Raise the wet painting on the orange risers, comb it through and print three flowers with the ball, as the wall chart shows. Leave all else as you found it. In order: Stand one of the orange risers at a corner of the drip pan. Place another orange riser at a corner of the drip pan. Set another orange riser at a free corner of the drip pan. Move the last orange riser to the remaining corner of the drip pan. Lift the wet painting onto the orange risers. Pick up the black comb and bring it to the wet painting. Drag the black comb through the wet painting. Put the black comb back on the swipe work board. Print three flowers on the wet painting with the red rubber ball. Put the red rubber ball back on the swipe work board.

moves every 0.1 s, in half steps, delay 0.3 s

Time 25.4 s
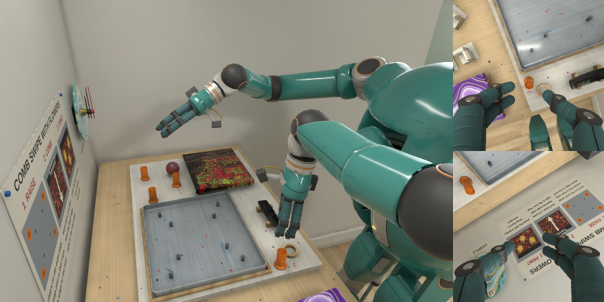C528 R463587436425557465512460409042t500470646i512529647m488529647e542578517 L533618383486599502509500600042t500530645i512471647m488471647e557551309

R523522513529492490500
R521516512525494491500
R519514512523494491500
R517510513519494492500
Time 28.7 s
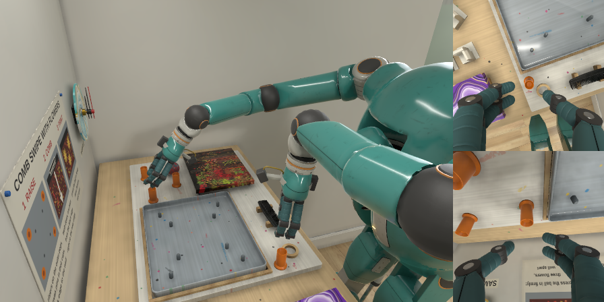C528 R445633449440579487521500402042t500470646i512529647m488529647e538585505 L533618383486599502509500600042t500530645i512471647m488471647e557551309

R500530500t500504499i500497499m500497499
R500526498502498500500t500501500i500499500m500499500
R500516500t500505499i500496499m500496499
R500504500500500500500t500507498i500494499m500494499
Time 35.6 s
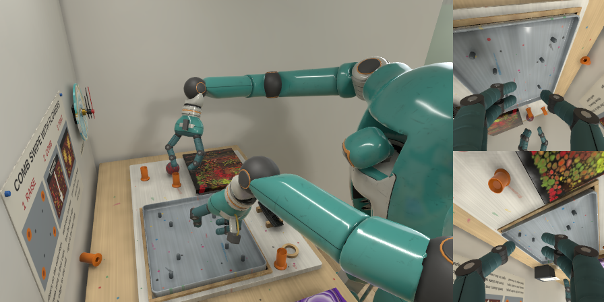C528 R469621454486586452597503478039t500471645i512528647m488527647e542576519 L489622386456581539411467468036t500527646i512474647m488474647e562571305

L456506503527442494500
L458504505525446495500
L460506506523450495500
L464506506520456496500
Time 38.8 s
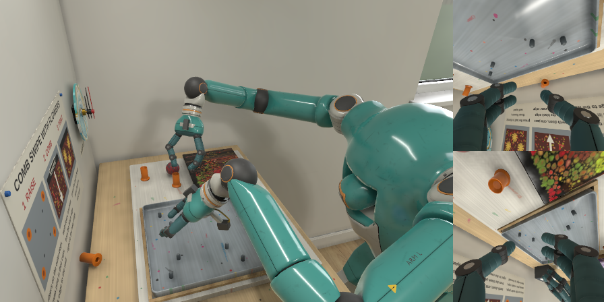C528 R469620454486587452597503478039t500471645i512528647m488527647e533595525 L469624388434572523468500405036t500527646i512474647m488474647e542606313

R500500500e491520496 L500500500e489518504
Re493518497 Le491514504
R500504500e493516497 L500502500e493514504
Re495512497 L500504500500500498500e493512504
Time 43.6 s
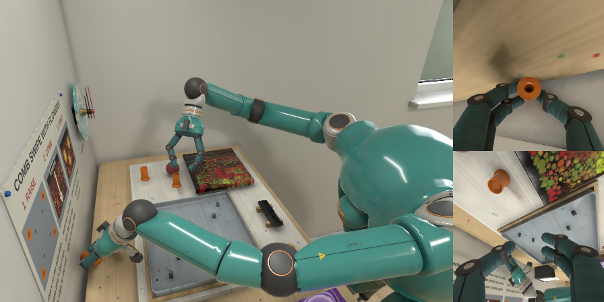C528 R470621454486587452597503478039t500471645i512528647m488527647e529603524 L418650388434572522468500405018t500519646i512481647m488488647e526615349

Li500510497m500508497
hold
hold
L506492499
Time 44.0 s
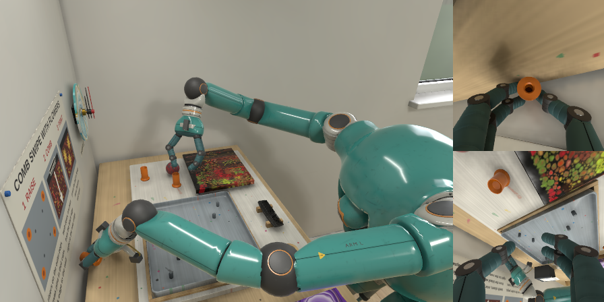C528 R469621454486587452597503478039t500471645i512528647m488527647e529603524 L418650388434572522468500405015t500517645i512482647m488488647e526615349

L512482499m500508497
L518472500t500493497i500508497m500504498
L527468502t500493498
L536462505
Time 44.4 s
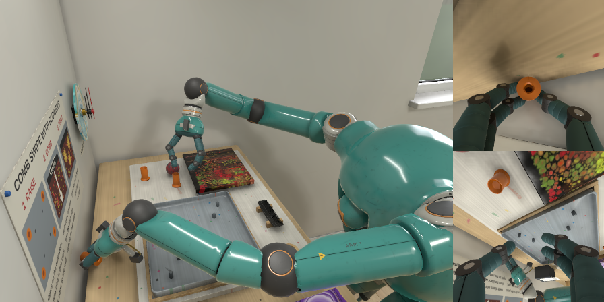C528 R469621454486587452597503478039t500471645i512528647m488527647e529603524 L419649387434572522468500405014t500517645i512482647m488489646e526615346

L544458507i500508498
L551458508500504500500
L555462509500510500500
L556474513500520500500t500490496i500509497m500504498
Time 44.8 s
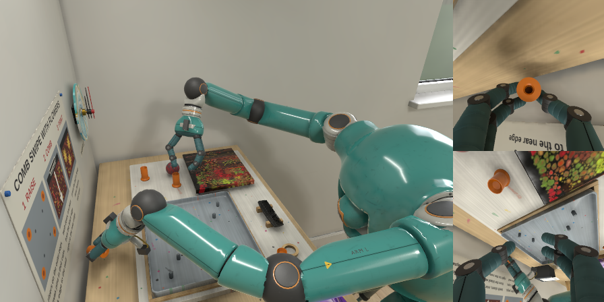C528 R469621454486587452597503478039t500471645i512528647m488527647e529603524 L426641388434572522469500405014t500517645i512482647m488490646e528614338

L556488515502530500500t500489496i500510496m500505498
L554494515502534500500
L552498514500536500500
L552500514500538500500t500491497i500509497m500504499
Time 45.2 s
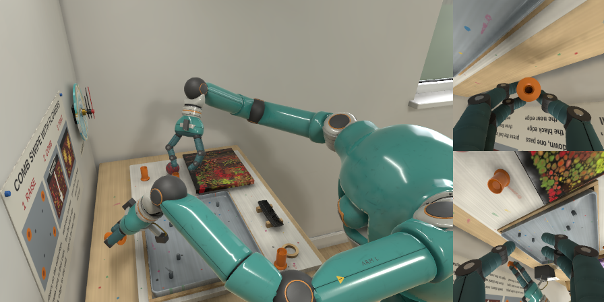C528 R469621454486587452597503478039t500471645i512528647m488527647e529603524 L438634391437572529458500409014t500517645i512482647m488489646e531615329

L552500515502538500500t500492497i500508497m500503499
L550500516502536500500
L550498514500536500500t500493497i500508498
L552500515500536500500
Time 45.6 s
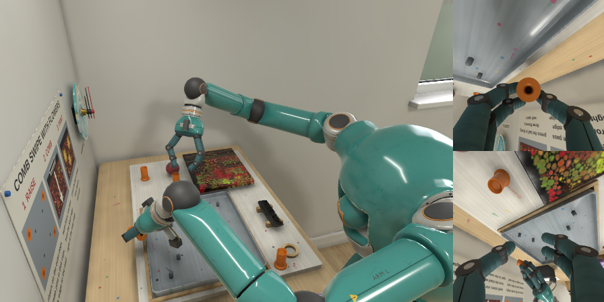C528 R469621454486587452597503478039t500471645i512528647m488527647e529603524 L450634394447571546435500424014t500517645i512482647m488489646e535618322

L550500516502536500500
L550500514502536498500
L550502516500536498500
L550506516500536500500
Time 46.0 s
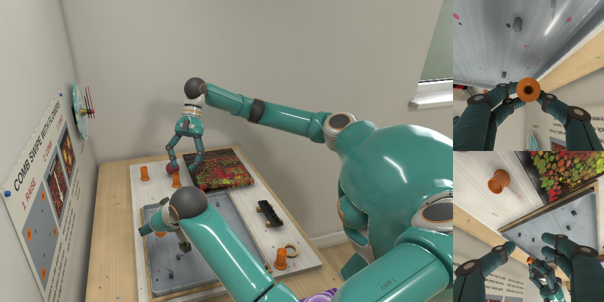C528 R469621454486587452597503478039t500471645i512528647m488527647e529603524 L462633398461571559417500445014t500517645i512482647m488489646e537620318

L550510516500536500500
L548514516502534500500
L544514515502530500500
L533510511500524500500
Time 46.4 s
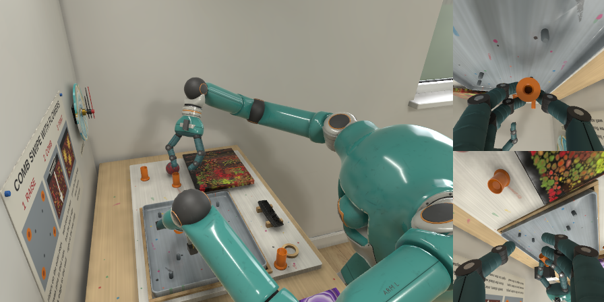C528 R469621454486587452597503478039t500471645i512528647m488527647e529603524 L474634402479571567405501470014t500517645i512482647m488489646e538622318

L522506508500516500500
L511504504500508500500
hold
hold
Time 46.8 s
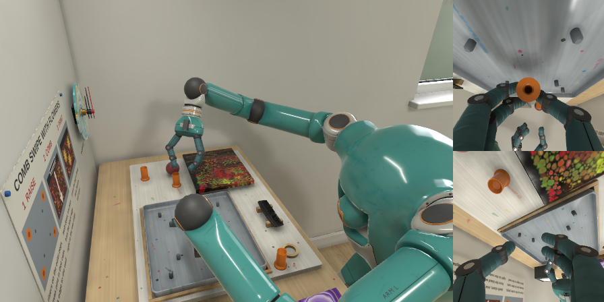C528 R469621454486587452597503478039t500471645i512528647m488527647e529603524 L482637405493570571401501490014t500517645i512482647m488489646e538624318

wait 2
R500502500 L498502500
Re502498500 Le502492498
Re502492502 L500502500e505486497
Re505488503 Le508486498
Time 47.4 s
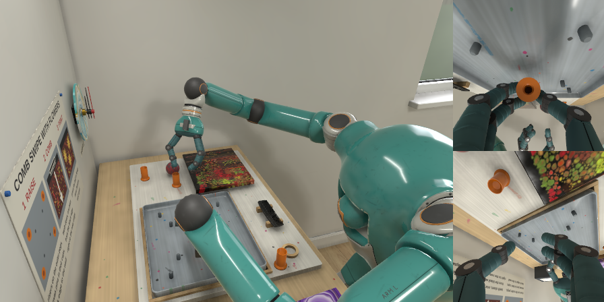C528 R469621454486587452597503478039t500471645i512528647m488527647e529603524 L483637405495570571400501492014t500517645i512482647m488489646e538624318

R500504500e507486503 Le508488500
Re507484503 Le509486502
Re507482503 Le511484502
Re509480502 Le511480502
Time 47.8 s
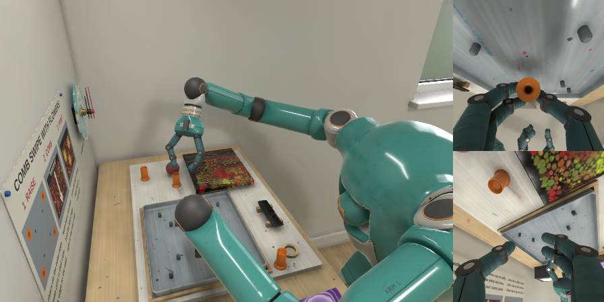C528 R469621454486587452597503478039t500471645i512528647m488527647e530602524 L483637405495570571400501492014t500517645i512482647m488489646e539622318

R500504500e509478502 L500504500e513478503
Re511474502 L500504500e513476505
R500502500500500498500e510474500 Li500509497m500502500e514474507
Re510474498 Le514472507
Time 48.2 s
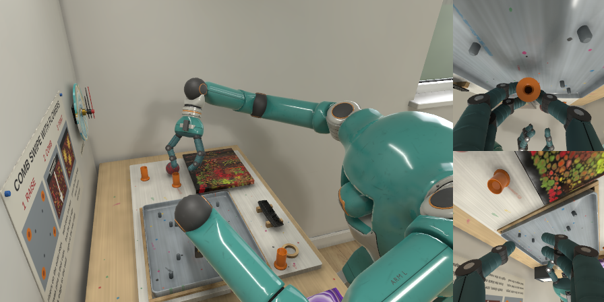C528 R469621454486587452597503478039t500471645i512528647m488527647e532596525 L483637405495570571400501492014t500517645i512482647m488489646e542617318

R500504500e512474498 Le514472509
Re514474497 Le515470511
R500502500e513472495 Le515468513
Re513470493 L500502500e516468517
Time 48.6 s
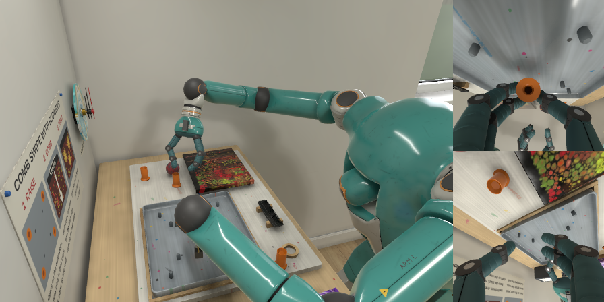C528 R469622454487587452597502478039t500471645i512528647m488527647e535590525 L483638405495570571400501492014t500517645i512482647m488490646e545611320

Re514472491 Le516466519
R500500500e516470488 Le517464523
Re517470484 L500500500e518464527
R500500500e515474485 Le516468525
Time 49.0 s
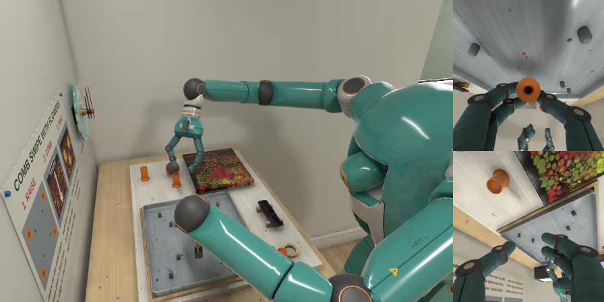C528 R469622454487587452597502478039t500471645i512528647m488527647e538584523 L483638405495570571400501492014t500517645i512482647m488490646e549603324

R500500500e512480487 Le513474522
R500500500e510486490 L500502500e510482518
R500496500500500502500e509488492 L498494500e507482513
R500496500e505492495 Le506488507
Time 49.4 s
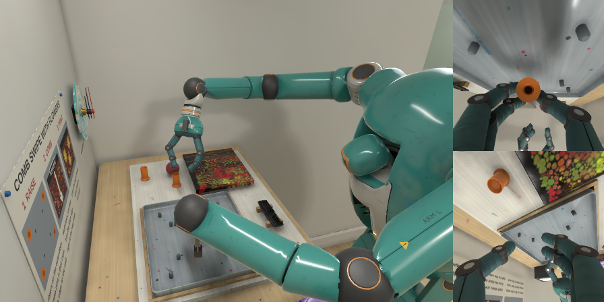C528 R470622454487586452597502478039t500471645i512528647m488527647e541578520 L484638405496570571400501492014t500517645i512482647m488490646e552596329

Re502496498
hold
hold
hold
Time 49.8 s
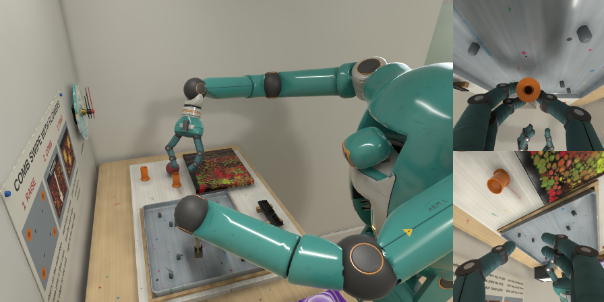C528 R470622454487587452597503478039t500471645i512528647m488527647e542576519 L484638405496570571400502492014t500517645i512482647m488490646e553594332

hold
L498502500504496499500
L498510498507494496500
L498518498513494493500
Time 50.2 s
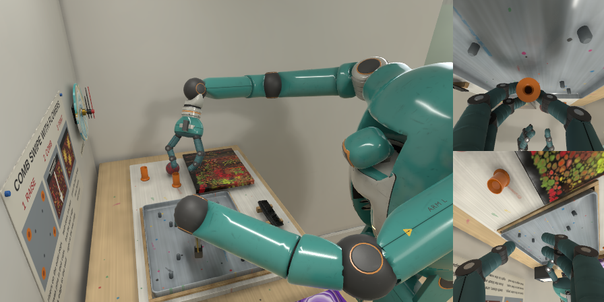C528 R469621454486587452597503478039t500471645i512528647m488527647e542576519 L483638405496570571400501492014t500517645i512482647m488490646e553594331

L498520498515494493500
L498520498509496496500
L498514500506496499500
L500510500
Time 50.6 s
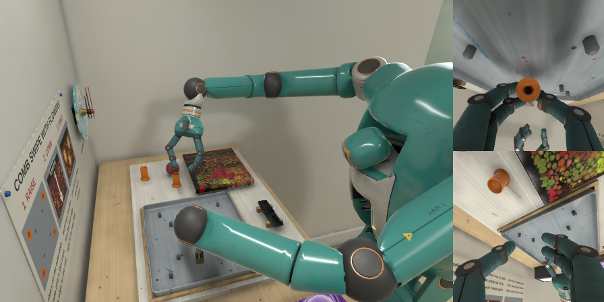C528 R469621454486586452597503478039t500471645i512528647m488527647e542576519 L483641405495564576401507488014t500517645i512482647m488490646e555598332

L500508500t500495498i500507497
Lt500498500i500502500m500501500
Lt500501500i500499500m500499500
Lt500502500i500498500m500497500
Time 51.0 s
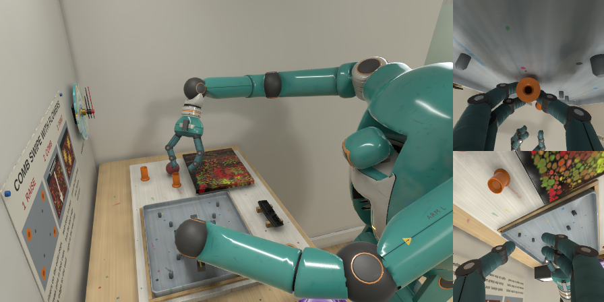C528 R469621454486586452597503478039t500471645i512528647m488527647e542576519 L483644405494562578401508486014t500517645i512482647m488490646e556600333

Lt500503500i500497500m500496500
Lt500504500i500496500m500495500
Lt500508500i500493500m500487500
Lt500506500i500495500m500488500
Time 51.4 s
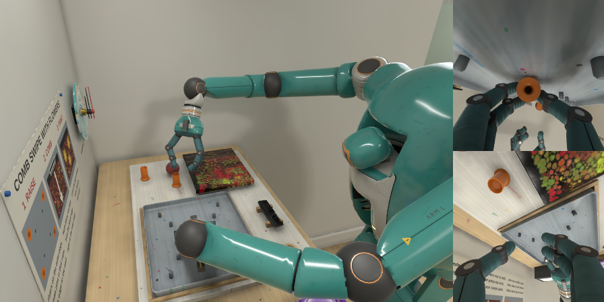C528 R469621454486586452597503478039t500471645i512528647m488527647e542576519 L483644405494562578401508487019t500519645i512480647m488488646e556600333

Lt500504500i500497499
hold
hold
hold
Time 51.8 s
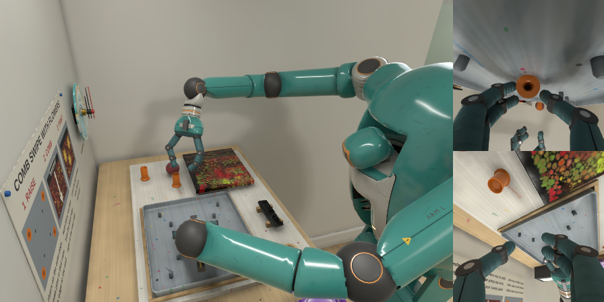C528 R469621454486586452597503478039t500471645i512528647m488527647e542576519 L483644405494562578401508487034t500526646i512474647m488476647e556599333

L501482496
L502460491
L504444489500502500500
L508438488498504500500t500503500i500497500m500497500
L517448486493512506500
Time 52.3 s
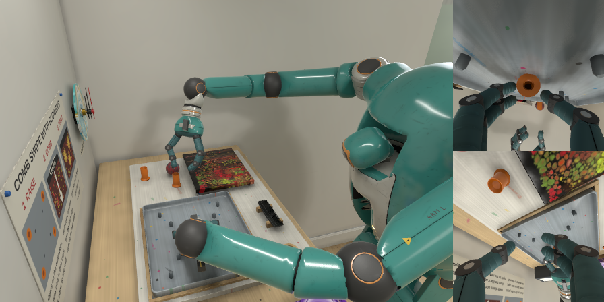C528 R469621454486586452597503478039t500471645i512528647m488527647e542576519 L483642404494562578401508486036t500527646i512474646m488474647e556598331

L525464484488522513500
L530478488487530515500
R502500498 L532486489487532515500
R506500482502496500500 L532492489487530515500
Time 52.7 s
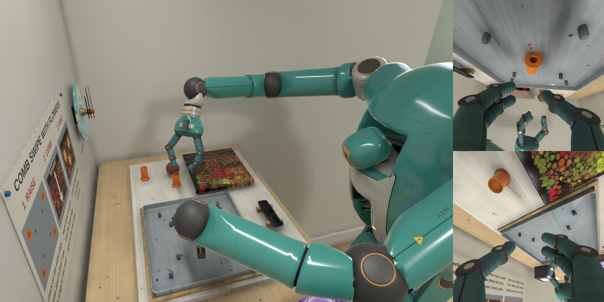C528 R469621454486586452597503478039t500471645i512528647m488527647e542576519 L486630401497565576400504493040t500529646i512471646m488472647e555593325

R511500463502490500500 L532492489485530515500
R519498437502484500500 L532492489485530515500
R525500417503478497500 L530492489485530515500
R529500404505474497500 L532492489485530515500
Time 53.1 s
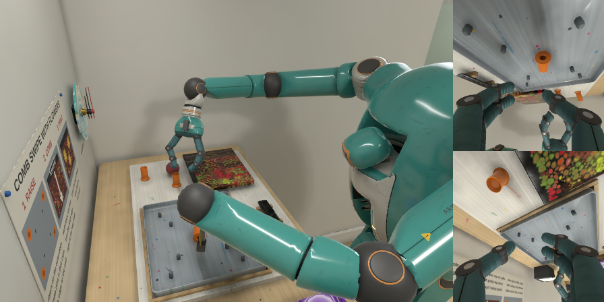C528 R470621451487587452598503480039t500471645i512528647m488527647e541576517 L493627398506573568402492516041t500530646i512471646m488471647e555589323

R530500400506474499500 L532490489485530515500
R531500397504474499500 L532490489487530515500
R531506404504474499500e478494427 L533492491487530515500
R526528419504478499500 L532492489485530515500
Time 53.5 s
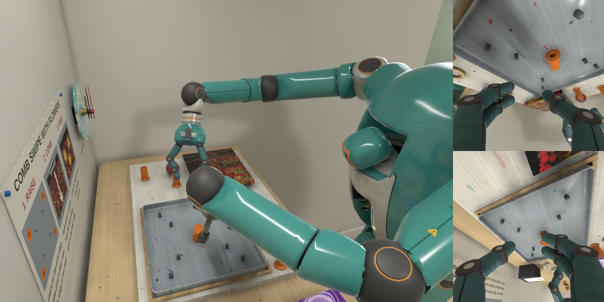C528 R476621433497588453600502497039t500471645i512528647m488527647e535577504 L500625395511581557410484540041t500530646i512471646m488471647e555585320

R518548441502484500500 L532490489485530515500
R510552469 L533492491485530515500
R502538491 L533492491485530515500
R500520500500500500500 L535492491487530515500
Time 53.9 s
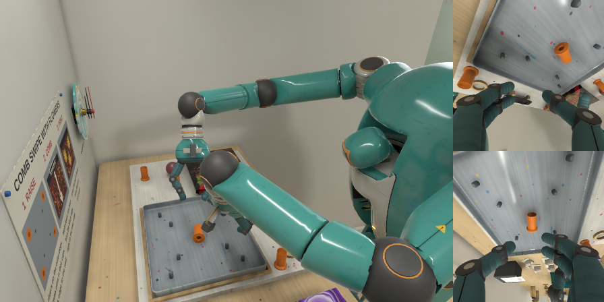C528 R482625413506590456599501515039t500471645i512528647m488527647e532578489 L508623393512588545424479561041t500530646i512471646m488471647e556581317

L534492489487530515500
L532492489485530515500
R500500500 L533492491485530515500
L535492491485530515500
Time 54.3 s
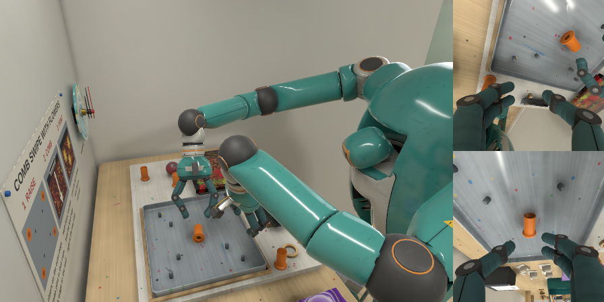C528 R483632411507590456598500517039t500471645i512528647m488527647e532581488 L515622390510594533443478579041t500530646i512471646m488471647e556578314

L535492491485530515500
L534492489485530515500
L534494489487530515500
L534494489486530513500
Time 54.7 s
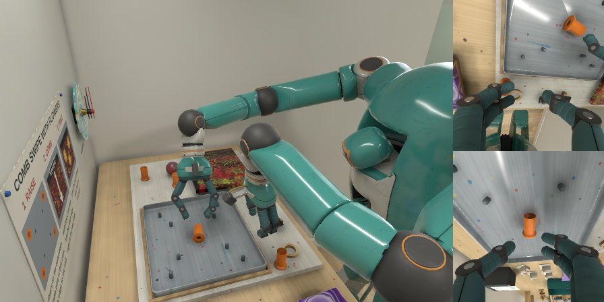C528 R483632411507590456599500517039t500471645i512528647m488527647e532581488 L522620388504598520465483592041t500530646i512471646m488471647e557574312

L532492489484528514500
L533492491487528515500
L531494491488526513500
L523496491490520510500
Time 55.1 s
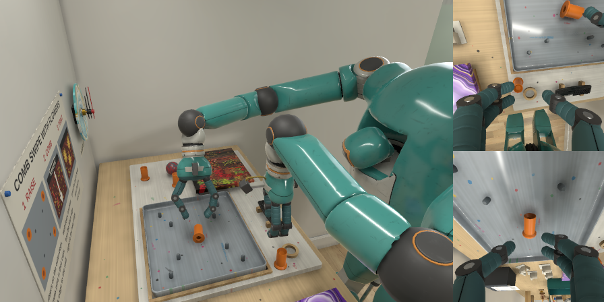C528 R483632411507589456599500517039t500471645i512528647m488527647e532581488 L530619385496599509489490599041t500530646i512471646m488471647e557571310

L515498495493512508500
L506498499497506503500
hold
L500500500
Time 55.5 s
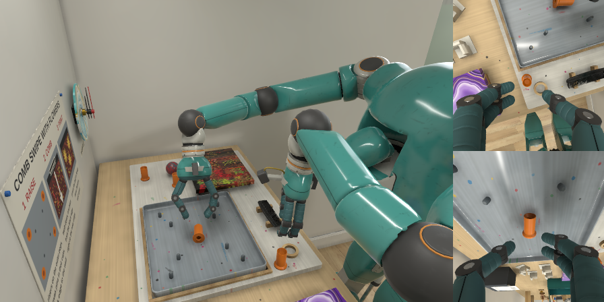C528 R483632411507589456599500517039t500471645i512528647m488527647e532581488 L535617383487599502507499600041t500530646i512471646m488471647e558569309

hold
R500502500
R502514500500504500500
R504528499500506500500
R504536499500508500500
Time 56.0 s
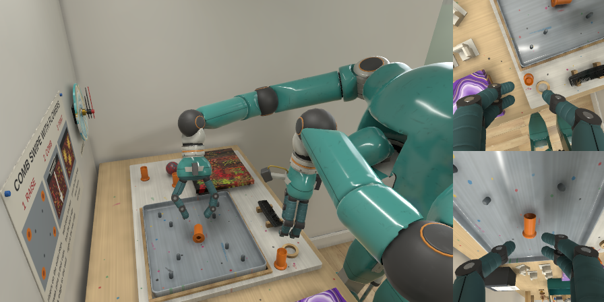C528 R483632411507590456599500517039t500471645i512528647m488527647e532581488 L536617383486599501509500600041t500530646i512471646m488471647e558569309

R503538497498508500500i500499500m500499500
R502536498t500504499i500496499m500497499
R502528500t500502500i500498500m500498500
R500522502t500504499i500497499m500497499
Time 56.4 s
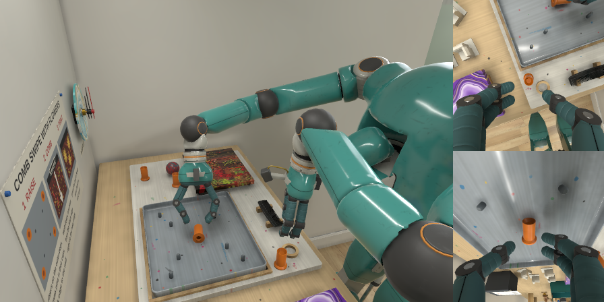C528 R483639410505590456599500512039t500471645i512528647m488527647e534585489 L536617383487599502509500600041t500530646i512471646m488471647e558569309

R498518500t500499500i500500501m500501500
R500512500t500500501i500500501m500501500
Rt500499501i500501500m500501500
R500502500
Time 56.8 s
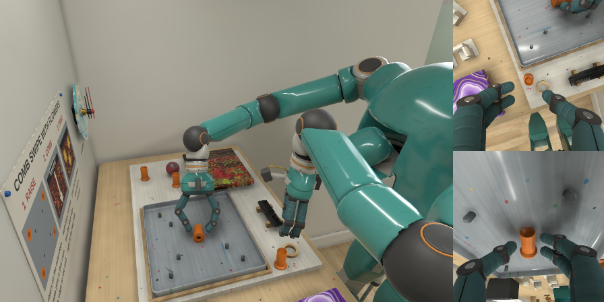C528 R484645410505589455599501511034t500474645i512525646m488525646e534588488 L536617383487599502509500600041t500530646i512471646m488471647e558569309

Rt500504500i500496500m500497500
Rt500505500m500496500
Rt500505500m500496500
Rt500505500i500495500m500496500
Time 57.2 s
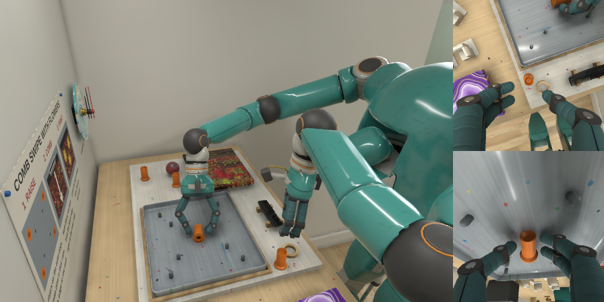C528 R484646410505589455599501511034t500474646i512525646m488525646e535588488 L536617383487599502509500600041t500530646i512471646m488471647e558569309

Rt500505500i500495500m500496500
Rt500505500i500495500m500496500
Rt500505500i500495500m500496500
Rt500499500i500500499m500496501
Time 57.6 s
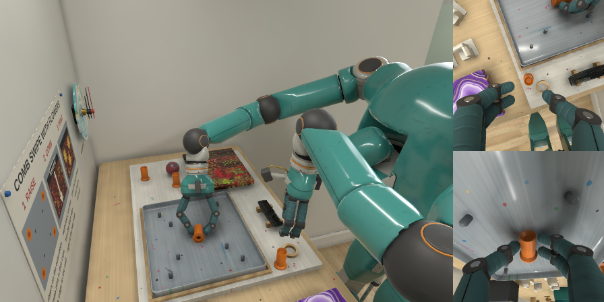C528 R484646410505589455599500511024t500480645i512521647m488521646e535588488 L536617383487599502509500600041t500530646i512471646m488471647e558569309

Rt500503499i500498499m500499500
Rt500508497i500494498m500496498
Rt500513495i500490498m500493497
hold
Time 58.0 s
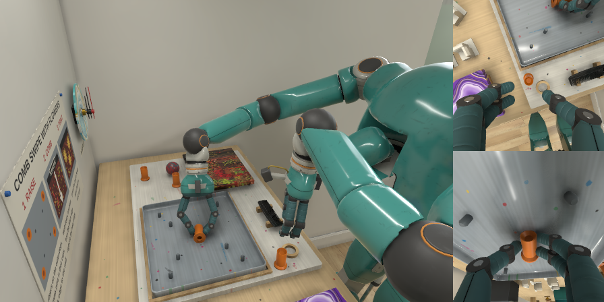C528 R484646410505589455599500511020t500481646i512520646m488518647e535588488 L536617383487599502509500600041t500530646i512471646m488471647e558569309

Rt500509497i500492498
Rt500510496i500491497
Rt500512495i500490496m500491497
hold
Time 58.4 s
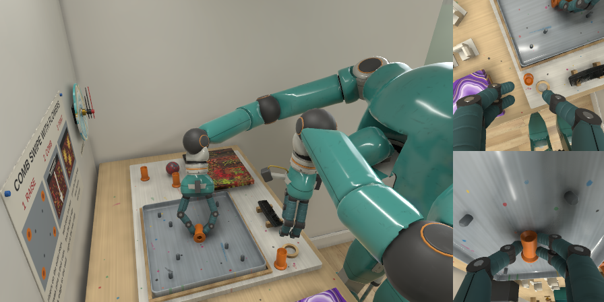C528 R484646410505589455599501511018t500484645i512519647m488518646e535588488 L536617383487599502509500600041t500530646i512471646m488471647e558569309

hold
R500482500t500508497i500493498m500494498
R500460500
R498436500502500500500
R498426500504498501500e487454507
R495434503510492510500
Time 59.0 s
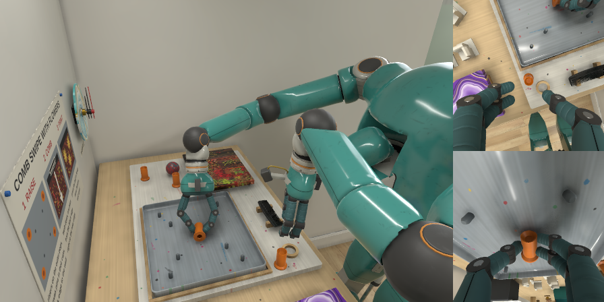C528 R484641410504589455599501511018t500483645i512519646m488518646e534587489 L536617383487599502509500600041t500530646i512471646m488471647e558569309

R488452509518488517500
R484474510523484520500
R483492508525482521500
R485500507525484521500
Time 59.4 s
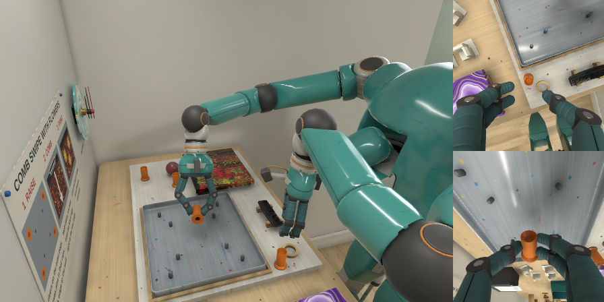C528 R482628412500593463598506517018t500483645i512519646m488518646e531577489 L536617383487599502509500600041t500530646i512471646m488471647e558569309

R483498508523484522500
R484498510523482522500
R484500510525482521500
R484500510525484523500
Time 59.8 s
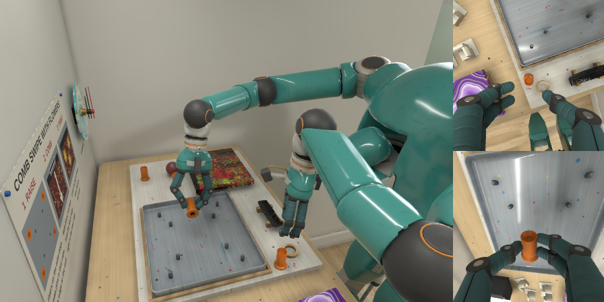C528 R478627414489597480593518532018t500483645i512519646m488518646e530572485 L536617383487599502509500600041t500530646i512471646m488471647e558569309

R483500508523484524500
R485500507523482522500
R486500509525484521500
R486500509525484521500
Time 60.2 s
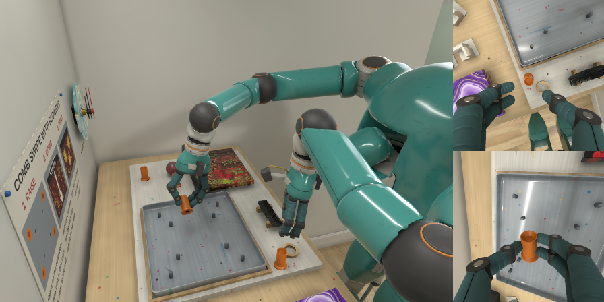C528 R475627416476597494586525546018t500483645i512519646m488518646e529569483 L536617383487599502509500600041t500530646i512471646m488471647e558569309

R484500510523482522500
R484500510523484522500
R484502512525484521500
R484502510525482521500
